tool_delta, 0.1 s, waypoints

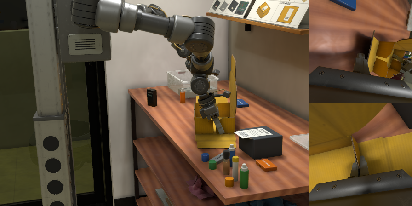R 245 608 1783, 40 92 -4, -9 0 -100, 2. L 247 582 2144, 30 77 -57, -7 -58 -82, 0. Base. Camera 1406, -1 26 96, 100 3 0

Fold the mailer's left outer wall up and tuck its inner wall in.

R497502511501501501498 L503532490502500501500 B500500500
